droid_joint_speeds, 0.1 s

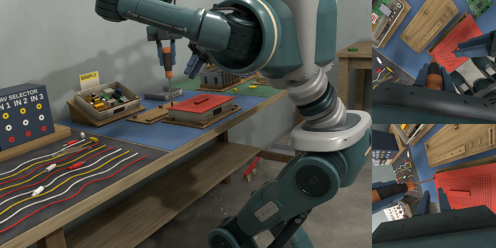R joints 97 46 -97 125 -89 43 -97, 389 -10 148, 16 67 -73, 1 -74 -67, 21. L joints 112 27 -95 102 -70 91 17, 415 72 203, 0 0 -100, -84 -54 0, 29. Torso joints 290. Base. Camera -394 969 376, 61 -73 -31, -78 -62 -8

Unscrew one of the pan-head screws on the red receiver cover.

[0.00, 0.00, 0.00, -0.01, 0.00, 0.00, 0.00, 0.81, 0.17, -0.04, -0.21, -0.04, 0.12, -0.12, 2.12, 1.00, 0.001, 0.000, 0.000, 0.00]
